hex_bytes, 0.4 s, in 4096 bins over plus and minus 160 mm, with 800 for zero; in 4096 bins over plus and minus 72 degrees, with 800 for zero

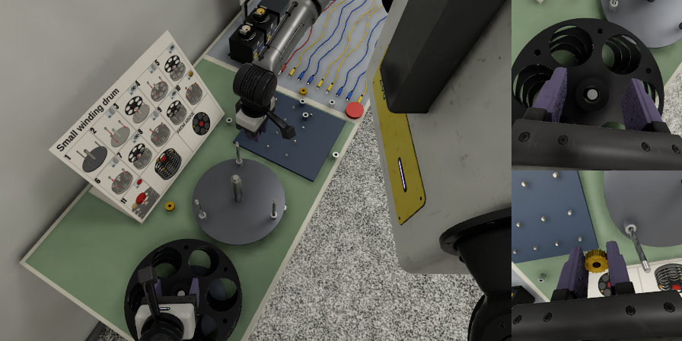R -5 727 494, 0 100 1, -53 1 -85, 24. L -163 706 102, -3 71 71, 100 1 3, 64. Base. Camera 880, -1 89 46, 100 1 0

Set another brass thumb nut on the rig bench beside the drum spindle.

35489F9507F4804978FFF80080080080080080050E800800800
